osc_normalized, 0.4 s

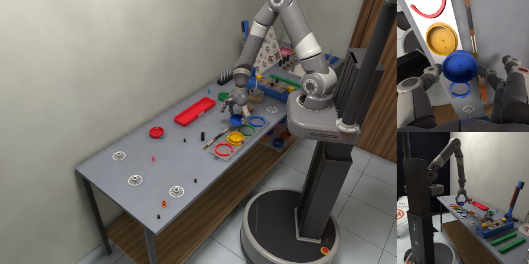R 402 -164 917, 2 -1 -100, 69 -72 2, 77, tips 0 -58 176, 30 96 176, 0 42 178, -30 96 176. Base. Camera 355 1282 1949, 14 -77 -62, -98 -18 0

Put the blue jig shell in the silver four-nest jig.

[-0.426, -0.404, -0.009, 0.009, 0.001, -0.749, 0.19, 0.000, 0.000, 0.000, 0.000, 0.000, 0.000, 0.000, 0.000, 0.000, 0.000, 0.000, 0.000, 0.000, 0.000, 0.000]
